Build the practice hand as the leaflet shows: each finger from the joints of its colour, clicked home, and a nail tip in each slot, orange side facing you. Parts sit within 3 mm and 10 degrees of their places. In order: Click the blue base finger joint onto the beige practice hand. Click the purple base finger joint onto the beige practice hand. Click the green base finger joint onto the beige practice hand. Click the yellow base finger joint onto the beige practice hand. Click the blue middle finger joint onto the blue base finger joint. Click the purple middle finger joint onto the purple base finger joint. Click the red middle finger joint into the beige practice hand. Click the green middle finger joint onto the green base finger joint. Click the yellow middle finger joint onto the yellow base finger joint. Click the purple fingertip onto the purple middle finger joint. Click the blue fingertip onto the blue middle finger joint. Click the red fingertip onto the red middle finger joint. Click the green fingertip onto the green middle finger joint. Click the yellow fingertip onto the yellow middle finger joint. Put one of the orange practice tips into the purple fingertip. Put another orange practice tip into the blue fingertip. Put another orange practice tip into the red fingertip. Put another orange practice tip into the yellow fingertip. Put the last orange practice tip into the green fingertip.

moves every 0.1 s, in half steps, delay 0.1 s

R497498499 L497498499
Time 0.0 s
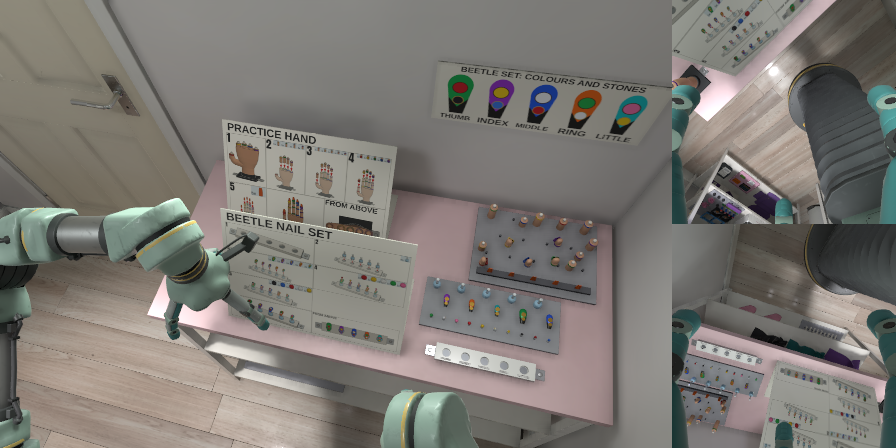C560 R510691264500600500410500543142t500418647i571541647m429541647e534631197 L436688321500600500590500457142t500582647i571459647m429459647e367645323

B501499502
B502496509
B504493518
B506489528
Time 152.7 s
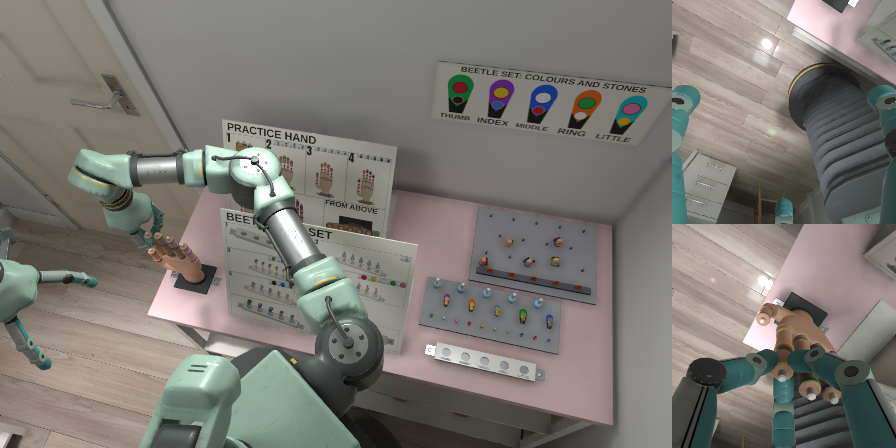C560 R377733379498600501597502475011t500486645i511506646m488506645e447687380 L364688318500600500573500568142t500582647i571459647m429459647e336645256

R502520498
R502524498
hold
hold
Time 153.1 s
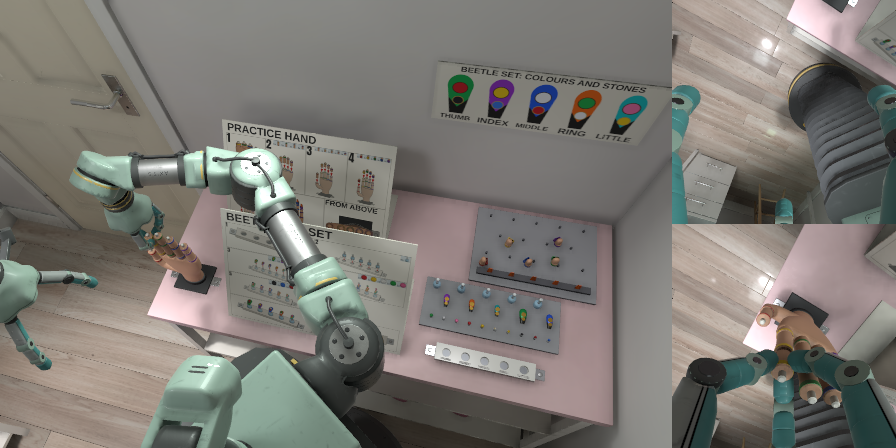C560 R377734379498600501597503475011t500486645i511506645m488506645e447688380 L364688318500600500573500568142t500582647i571459647m429459647e336645256

R502504498
R502496498
R502494498
hold
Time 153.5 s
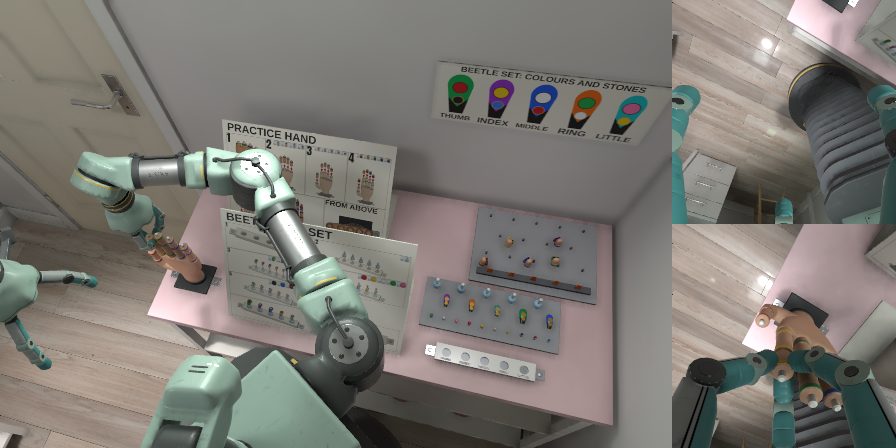C560 R377735379498600501597502475011t500486645i511506646m488506645e447688380 L363688319500600500573500568142t500582647i571459647m429459647e336645256

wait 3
Rt500519489i479486484m522486484
Rt500507497i492495496m508495496
Rt500499500i501500500m499500500
Rt500498500i501501500m498501500
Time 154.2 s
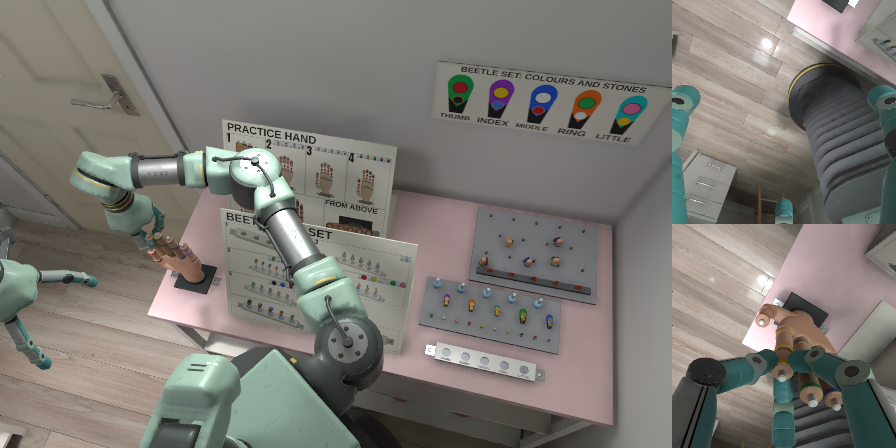C560 R377735379498600500597502475012t500485646i511506646m488507646e447688380 L363688319500600500573500568142t500582647i571459647m429459647e336645256

Rt500497500i502501500m498501500
Rt500497499i503502499m497502499
Rt500494500i507504500m495503500
Rt500496501
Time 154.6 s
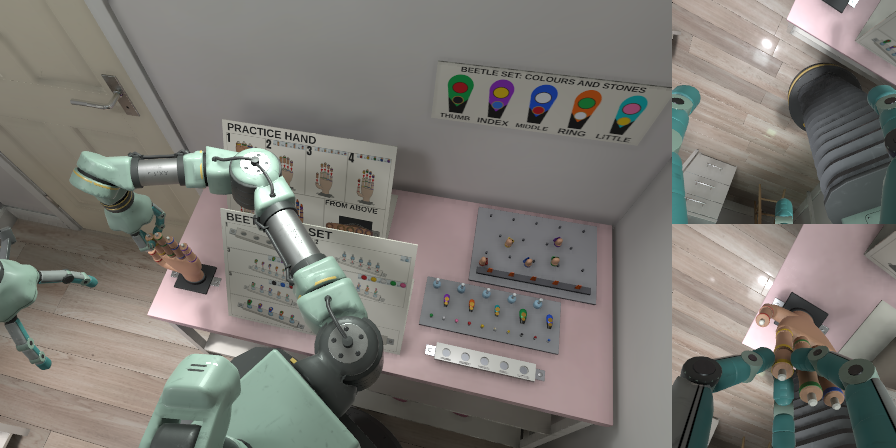C560 R377735379498600501597502475018t500482646i514508646m485508646e447687380 L363688319500600500573500568142t500582647i571459647m429459647e336645256

hold
hold
R502494498t500499500
R502476498
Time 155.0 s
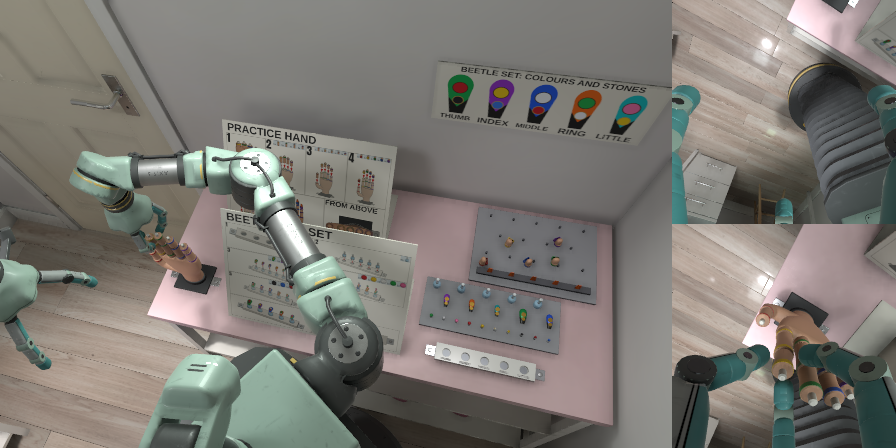C560 R376735379498600501597502475029t500478647i520511646m481511646e447687380 L363688319500600500573500568142t500582647i571459647m429459647e336645256

R502454498
R504422498e493456493
R508400499500502502500
R522392500500510500500
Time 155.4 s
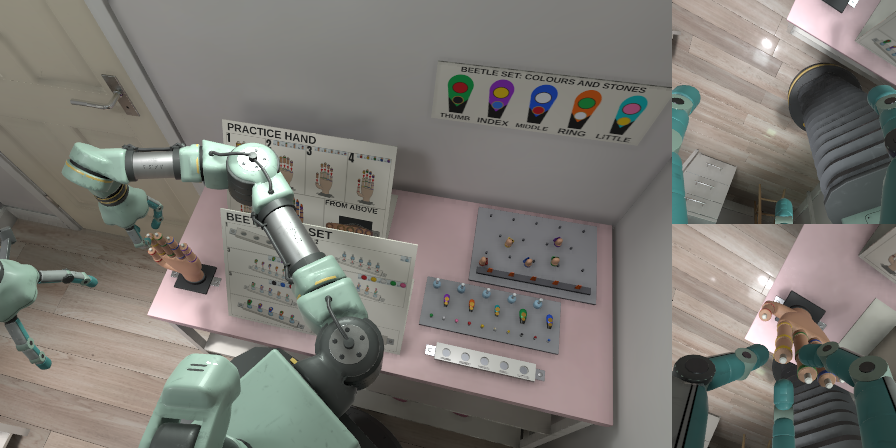C560 R377727379498600500597502475030t500477646i520511646m481511646e447683380 L363688319500600500573500568142t500582647i571459647m429459647e336645256

R538396501500516500500
R560412501500522500500
R581426503500524500500
R607442505498526500500
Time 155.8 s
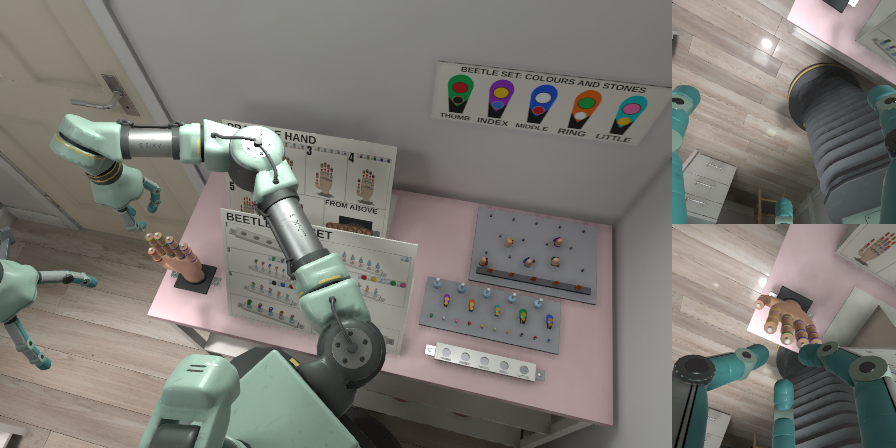C560 R385709379498600501593503464030t500477646i520511646m481511646e454671381 L363688318500600500573500568142t500582647i571459647m429459647e336645256

R627454507498526500500
R647464509498528500500
R659472508500528498500
R667480507500528498500
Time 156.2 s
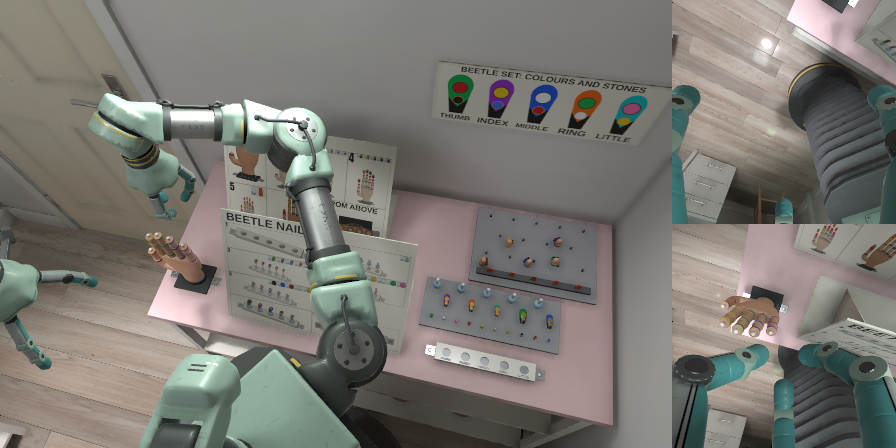C560 R405703381497600501587503452030t500477646i520511646m481511646e469669386 L363688319500600500573500568142t500582647i571459647m429459647e336645256

R669486507498526498500
R669494507498526498500
R667498509498526498500
R667506507500528498500e660508474
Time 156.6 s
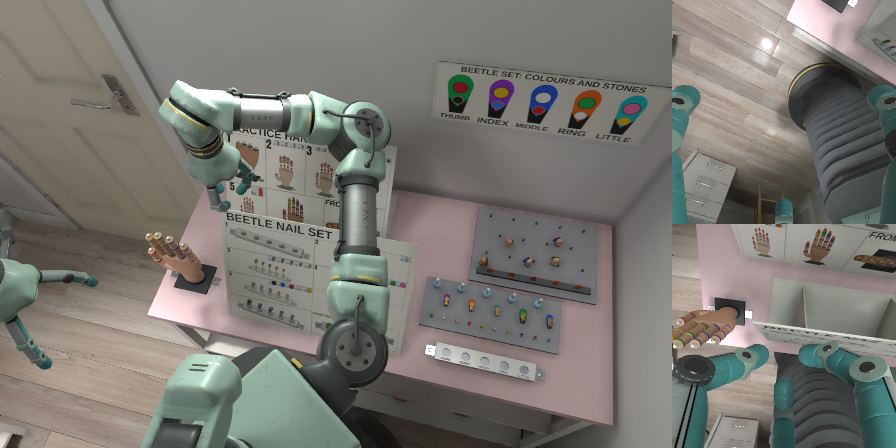C560 R433701382497600501579503438030t500477646i520511646m481511646e495669388 L364688319500600500573500568142t500582647i571459647m429459647e336645256

R667512507498528498500
R667520507498526498500
R665528507498526498500
R661536506500526498500
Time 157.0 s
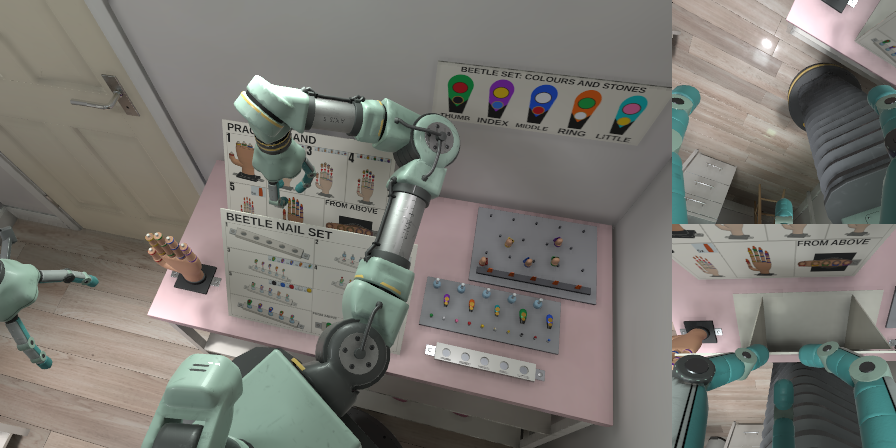C560 R462703384498600501568502427030t500477646i520511646m481511646e524672382 L364688319500600500573500568142t500582647i571459647m429459647e336645256

R659544506500528498500
R657550506500526498500
R655556506500526498500
R653560504500526498500e603562398 Le500504504
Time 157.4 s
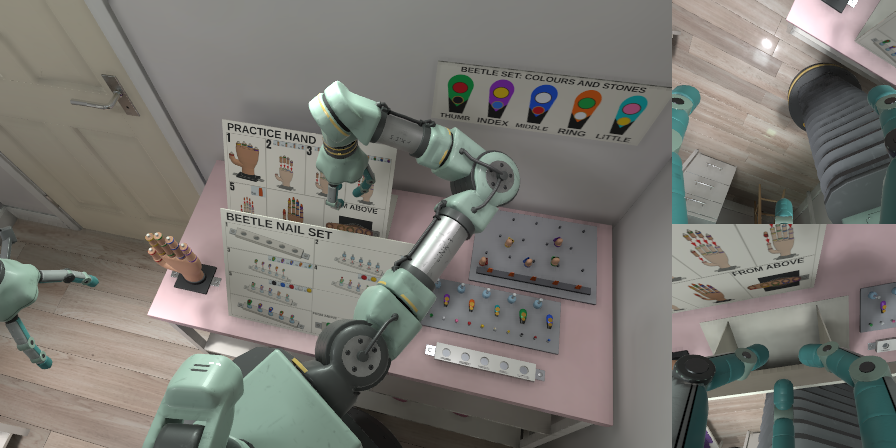C560 R489711386498600500555502417030t500477646i520511646m481511646e548682369 L364688319500600500573500568142t500582647i571459647m429459647e336645256

R653562505500528498500e599542389
R655560506500528498500e592516377 Le500502502
R655558506500528498500e581494374 Le502498504
R655558504502526498500e566488382
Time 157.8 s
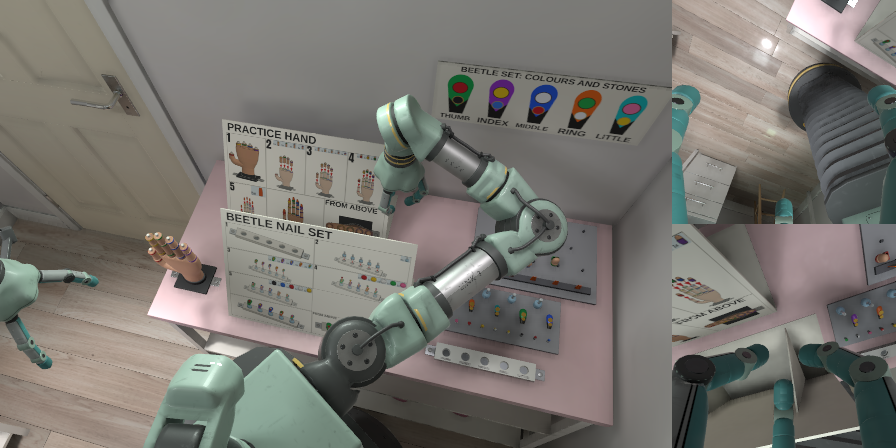C560 R516722387498600500541501409030t500477646i520511646m481511646e566691350 L364688319500600500573500568142t500582647i571459647m429459647e336645256

R655560504502526498500
R653562503502526498500
R653564503500528498500
R653566503500528498500e520522434
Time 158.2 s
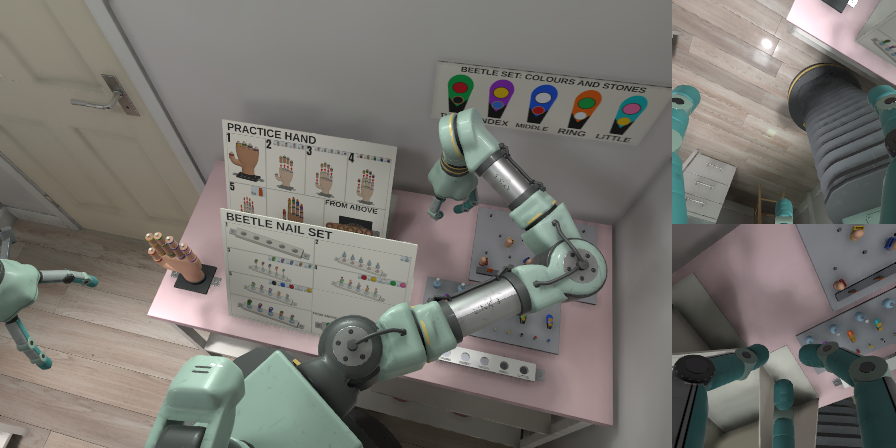C560 R542733388499600500527501404030t500477646i520511646m481511646e576690330 L364688319500600500573500568142t500582647i571459647m429459647e336645256

R653566503500528498500e514528449
R653566501502526498500
R653566501500526498500
R653566501500526498500
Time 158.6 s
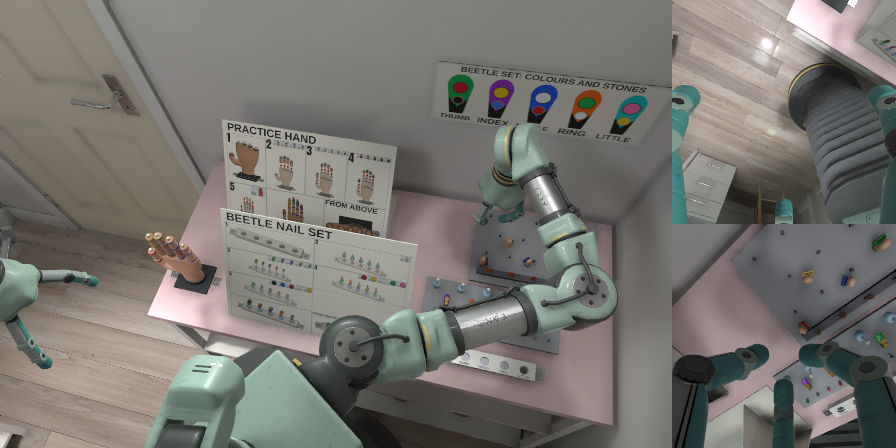C560 R568745389499600500511500401030t500477646i520511646m481511646e579694320 L364688319500600500573500568142t500582647i571459647m429459647e336645256

R651566501500528498500e495528508
R649568501502526498500
R645572503502522498500
R629574503502516498500
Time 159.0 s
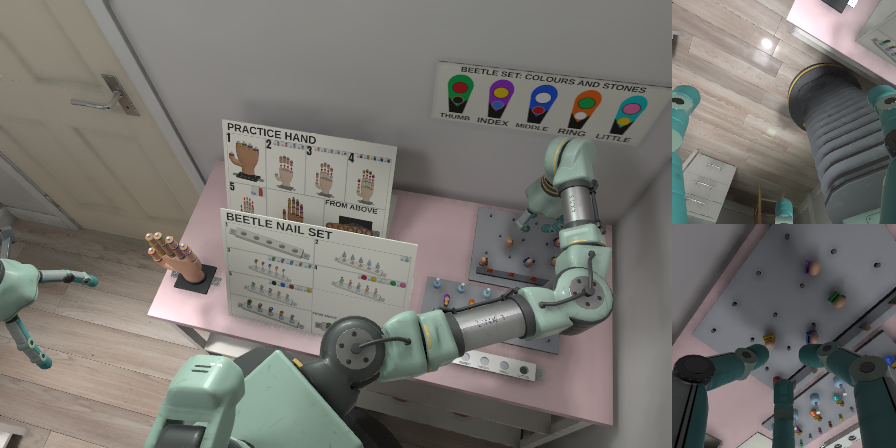C560 R594757389499600500495499400030t500477646i520511646m481511646e578698320 L364688319500600500573500568142t500582647i571459647m429459647e336645256

R605574503502510498500
R566566502
R532556501
R508534501
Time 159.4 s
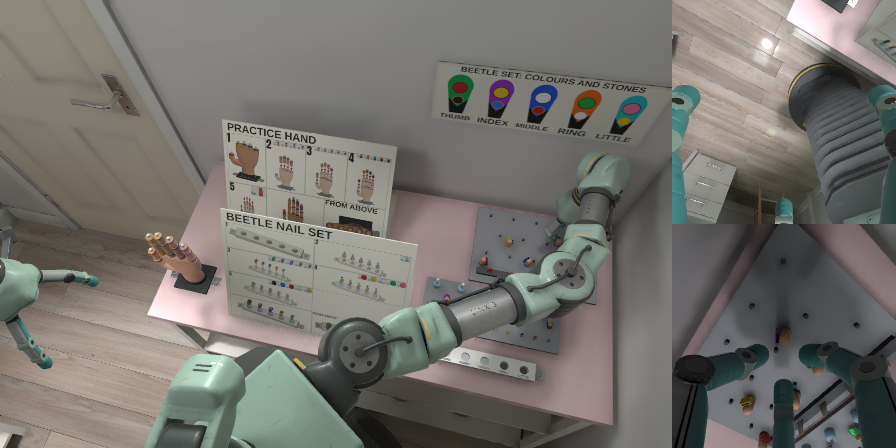C560 R611770389499600500489500401030t500477646i520511646m481511646e575702329 L364688319500600500573500568142t500582647i571459647m429459647e336645256

hold
hold
hold
hold
R498514500
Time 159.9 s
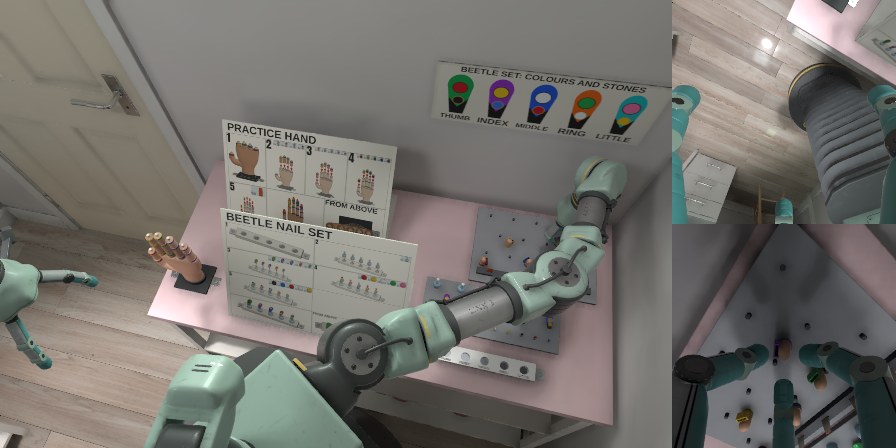C560 R612773390500600500489500401030t500477646i520511646m481511646e574705331 L364688319500600500573500568142t500582647i571459647m429459647e336645256

R496532500500502500500e491526515
R496538500e489530515
R498532498e491526511
R498516496
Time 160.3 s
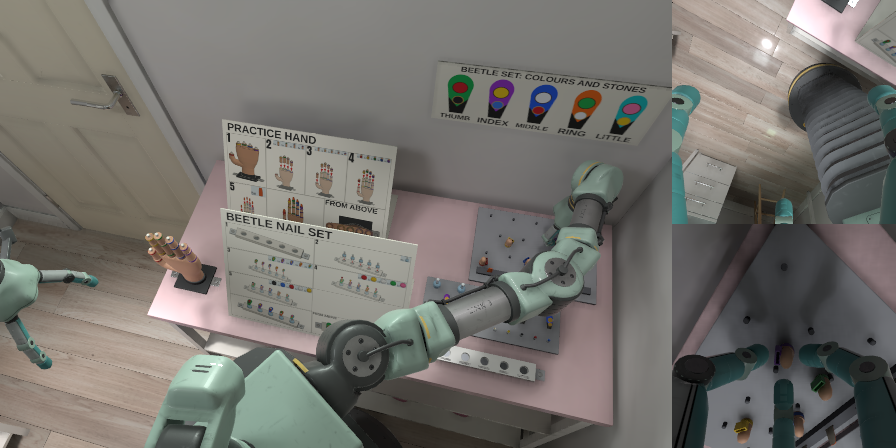C560 R611778390500600500488500401030t500477646i520511646m481511646e573708332 L364688319500600500573500568142t500582647i571459647m429459647e336645256

hold
hold
hold
hold
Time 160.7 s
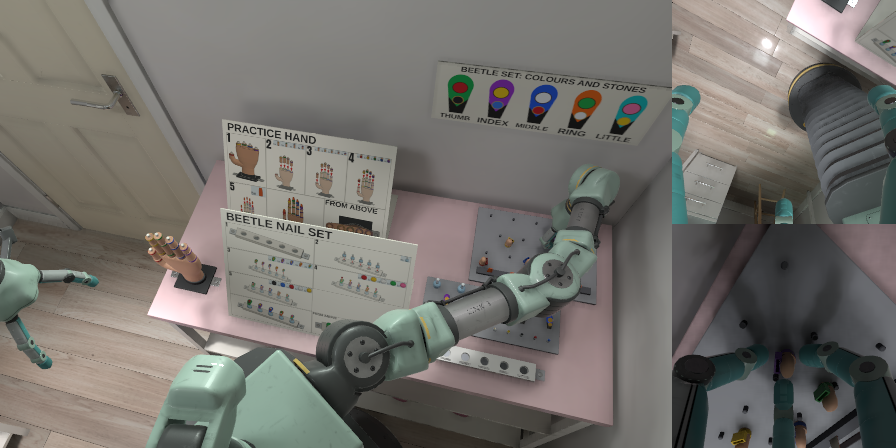C560 R611780390500600500488500401030t500477646i520511646m481511646e573710332 L364688319500600500573500568142t500582647i571459647m429459647e336645256

Rt500504500i497498500m503499500
Rt500505500i496498500
Rt500505500i496498500m503498500
Rt500505500i496498500m503498500
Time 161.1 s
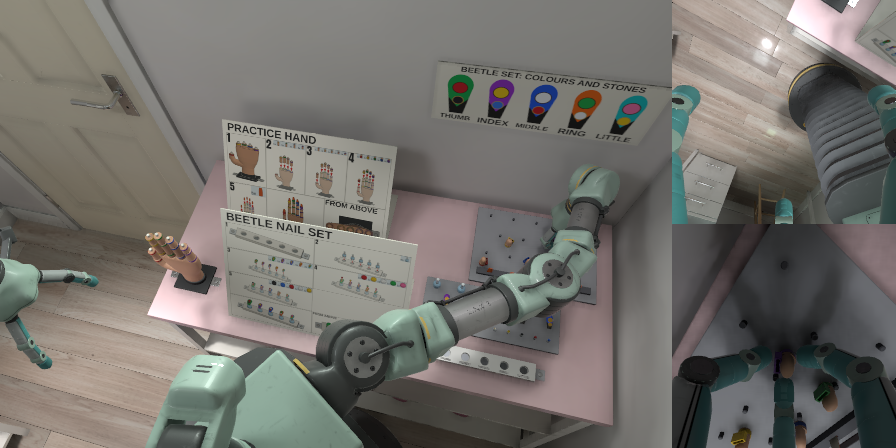C560 R611780390500600500488500401023t500481646i517510646m483510646e573710332 L364688319500600500573500568142t500582647i571459647m429459647e336645256

Rt500505500i496498500m503498500
Rt500505500i496498500m504498500
Rt500499500i500499500
Rt500499500m504498501
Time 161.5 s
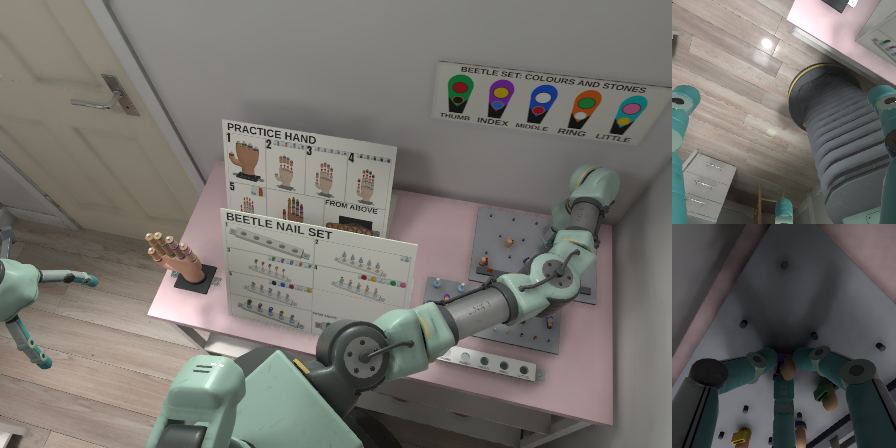C560 R611780390500600500488500401015t500485647i514509647m486508646e573710332 L364688319500600500573500568142t500582647i571459647m429459647e336645256

Rm504498500
Rm504498500
Rt500503499i497498499m502499499
Rt500506497i492496496m506497496
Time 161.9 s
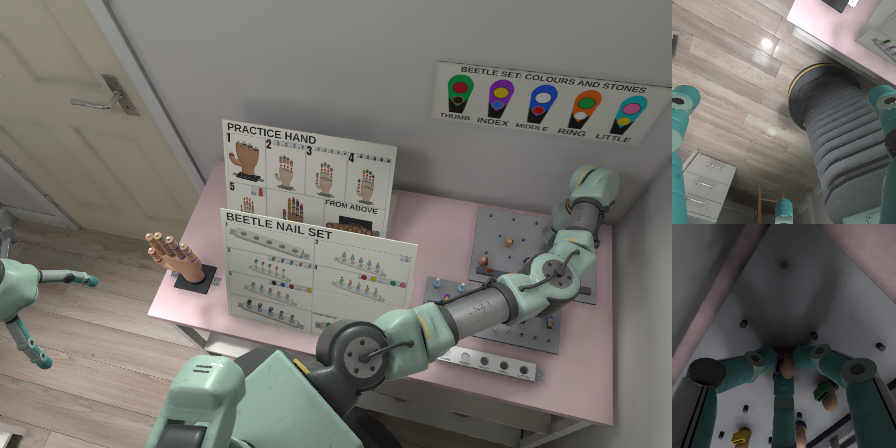C560 R611780390500600500488500401015t500484647i516508647m489506647e573710332 L364688319500600500573500568142t500582647i571459647m429459647e336645256

R500494498t500507496i490495495m507496495
R500478498t500506497m507496496
R498458498
R488434497t500505498i492495496
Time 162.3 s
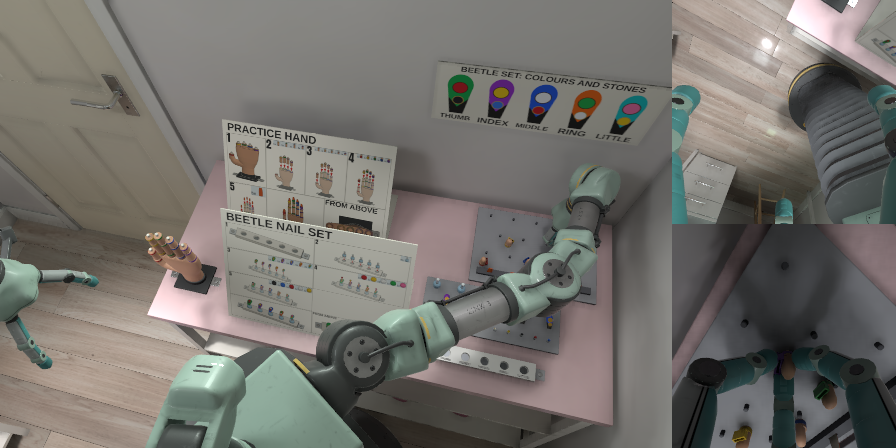C560 R611779390500600500488500401012t500486646i514508646m490506646e573709332 L364688319500600500573500568142t500582647i571459647m429459647e336645256

R473418494500498500500
R447408495500490500500e521462460
R423406493500480500500
R397408495500466500500t500507497i490495495m509496495
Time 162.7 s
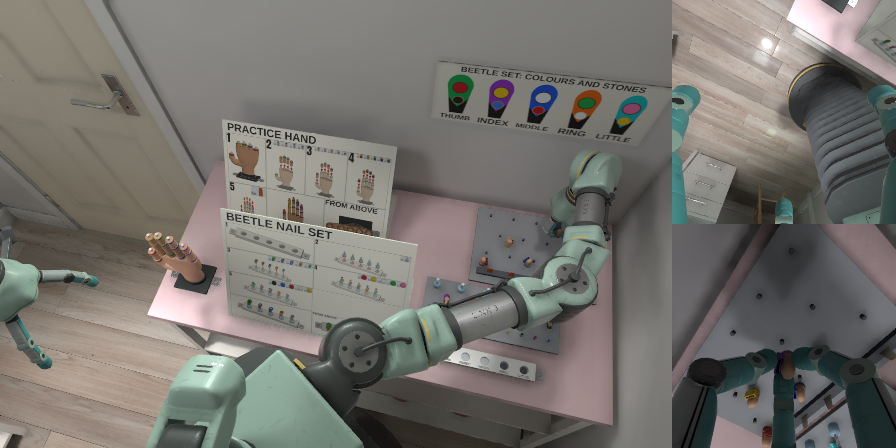C560 R606766390500600500491500400012t500485646i514508646m490506646e576702327 L364688319500600500573500568142t500582647i571459647m429459647e336645256

R379412493500456500500t500508497i489494495m510495495
R365414494500450502500i488493494
R361416492498448502500e505460490
R359418492498448502500e500464504 Le503500506
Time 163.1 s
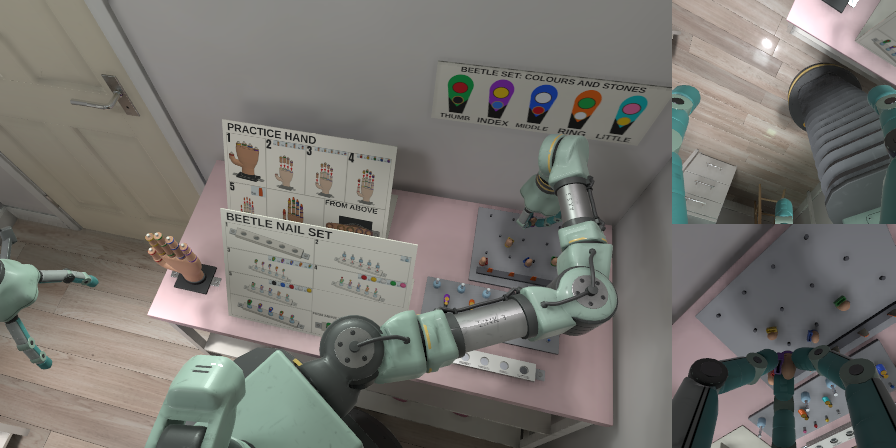C560 R586751390501600501516501401012t500486646i514508646m490506646e579695319 L364688319500600500573500568142t500582647i571459647m429459647e336645256

R359420492498448502500e497466516
R357420493500446502500e494464527 Le502500504
R357420493500446502500e489466539
R355422493498446502500
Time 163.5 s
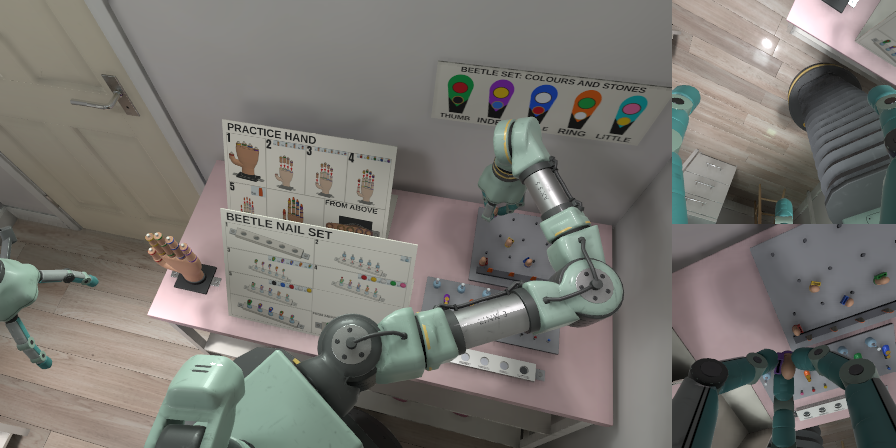C560 R562737389501600501545500411012t500486646i514508646m490505646e579689320 L364688319500600500573500568142t500582647i571459647m429459647e336645256

R357426491498448502500
R353432491498448502500
R350438487500446502500e465482583
R348442485500446500500e455490598
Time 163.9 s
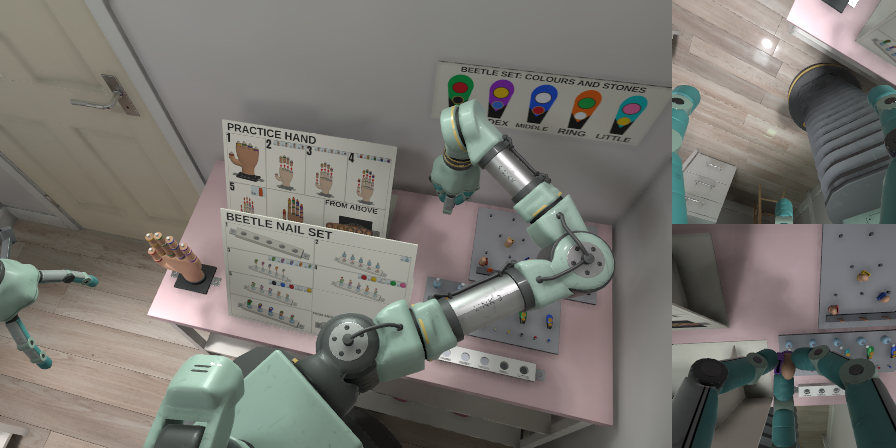C560 R537725388500600500571500429012t500486646i514508646m490505646e576683329 L364688319500600500573500568142t500582647i571459647m429459647e336645256

R348448483500448500500e442500612
R346454484498448502500
R346462482498448502500
R344466480498446502500
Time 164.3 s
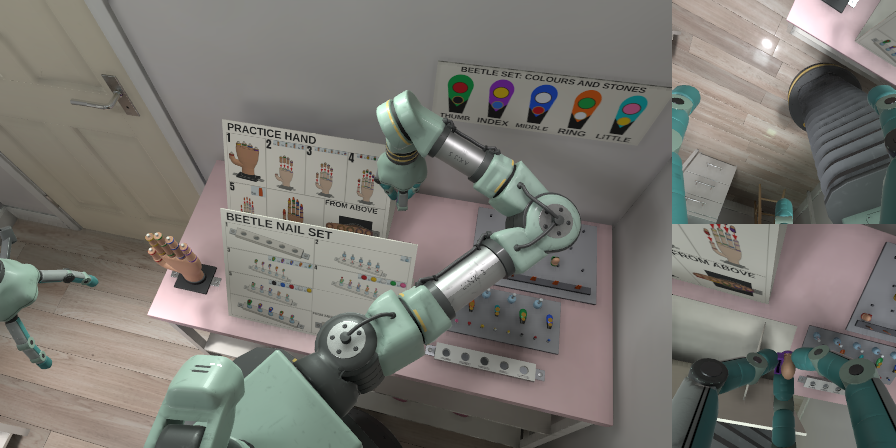C560 R511717386500600500589500454012t500486646i514508646m490505646e567682347 L364688319500600500573500568142t500582647i571459647m429459647e336645256

R343470478500448502500m510496495
R341472478500448502500t500506497i490494495m509497496e359522629 Le500502504
R341472478500448502500t500505498i492495496m507498497e351500610
R342472480500448500500i491495495e352470591
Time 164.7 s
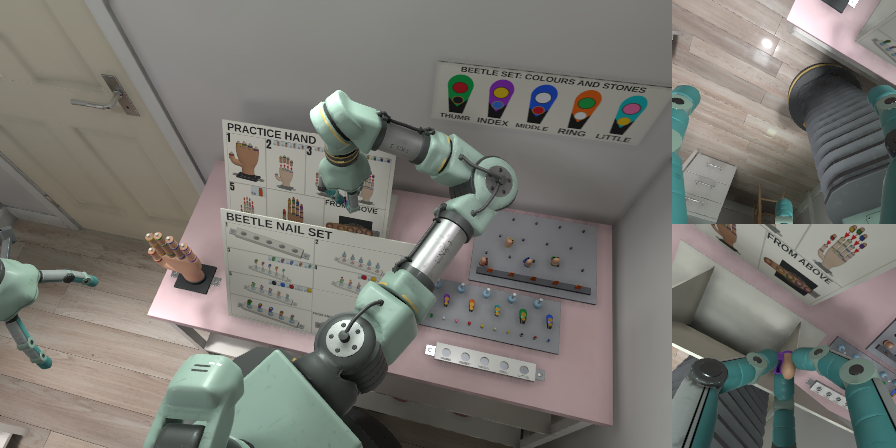C560 R480712383500600500599500488012t500486646i514508646m490506646e542686374 L364688319500600500573500568142t500582647i571459647m429459647e336645256

R341474478500448500500i491495496e354452573
R341480478500448500500i491495495e354444557
R341484478500448502500t500507497i490494495m509497496
R341488478500448502500t500507496i489493494m510496495
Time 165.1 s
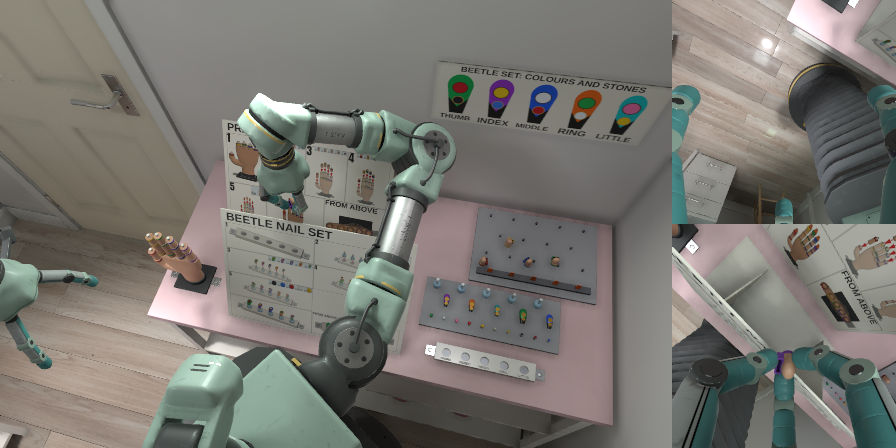C560 R457709380501600500599499515012t500486646i514508646m490506646e523680383 L364688319500600500573500568142t500582647i571459647m429459647e336645256

R340492480500448502500t500508496i488493493
R340496480500446502500
R342500480500446502500t500507497i488493494
R343506478500446502500
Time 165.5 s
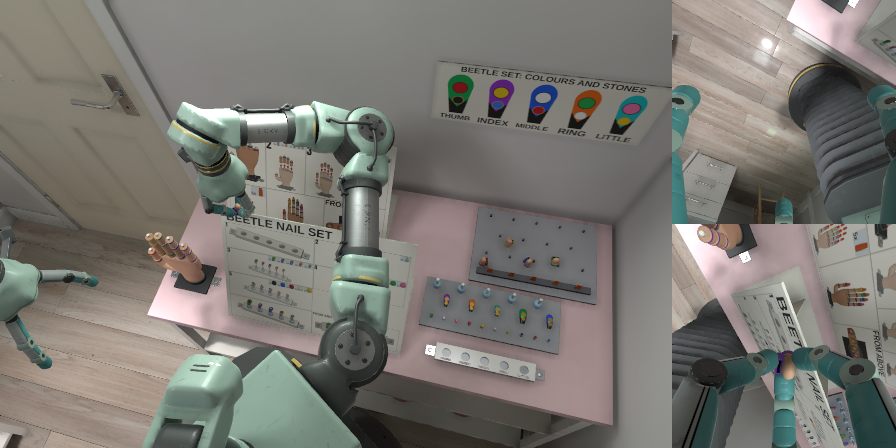C560 R429708378501600500589500545012t500486646i514508646m490506646e497674389 L364688319500600500573500568142t500582647i571459647m429459647e336645256

R349514477502448502500
R368524482502452502500
R394536485500458502500
R423560491500470502500e429542490
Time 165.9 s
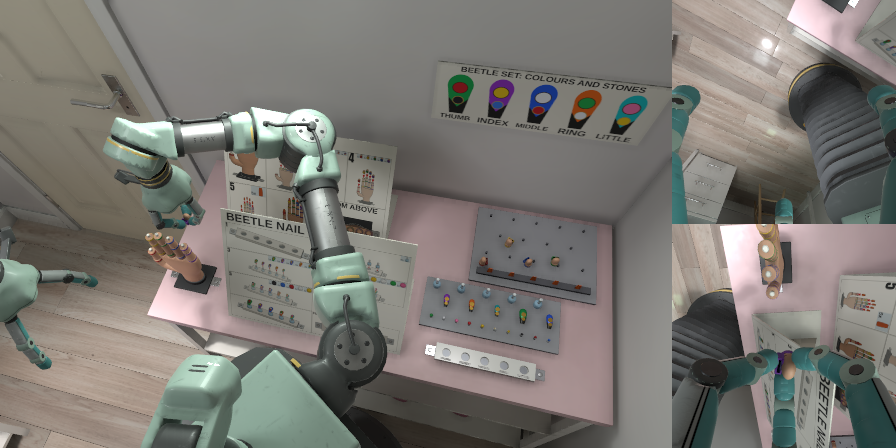C560 R404711374501600500572499569012t500486646i514508646m490506646e473671387 L363688319500600500573500568142t500582647i571459647m429459647e336645256

R447580493500482502500e451560496
R471582495500492502500t500506498i490494495m509497496e470566501
R490568497t500505498i491495496m507498497
R498540498
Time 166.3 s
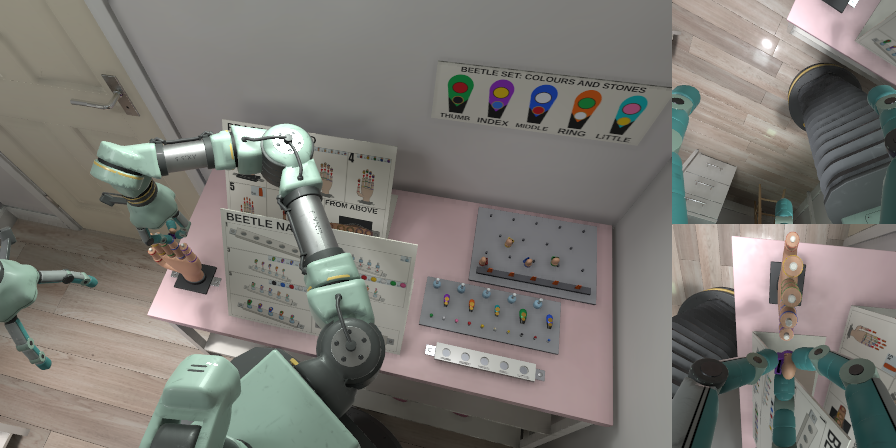C560 R395724373501600500564500577012t500486646i514508646m490506646e463679386 L363688319500600500573500568142t500582647i571459647m429459647e336645256

R502518498i491495495
hold
hold
hold
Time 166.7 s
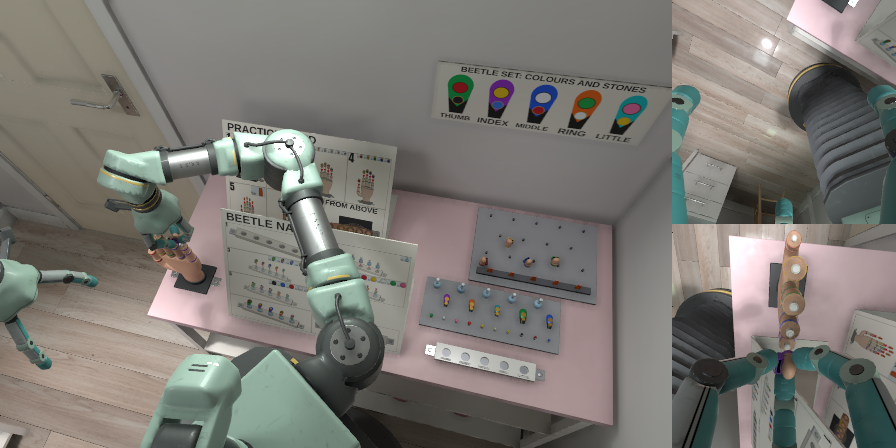C560 R395728373500600500564500577012t500486646i514508646m490506646e463683386 L364688319500600500573500568142t500582647i571459647m429459647e336645256

hold
hold
R502498500
R504498500
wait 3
